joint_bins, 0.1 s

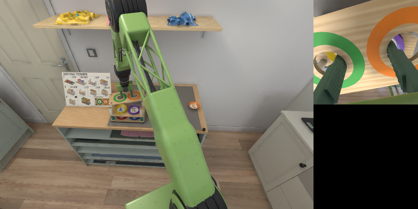R joints -3 48 102 0 30 14, 870 43 189, 0 0 -100, -19 -98 0, 62. Torso joints 816. Base. Camera 16 162 921, 66 -28 -69, -39 -92 0

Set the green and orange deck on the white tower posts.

127 127 132 128 125 143 126 128 128 128 128
